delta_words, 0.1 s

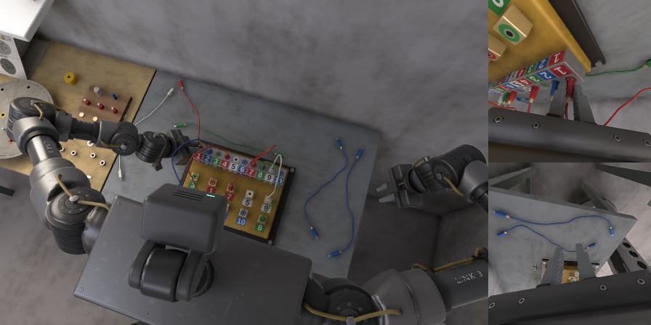R 368 1040 224, -30 95 -3, 12 0 -99, 21. L -207 1146 419, 54 79 27, -45 0 90, 13. Base. Camera 1238, -4 95 30, 100 4 0

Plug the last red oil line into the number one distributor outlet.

R right 0 L left 1 down 4 tipaway 0 close 13 B500500500
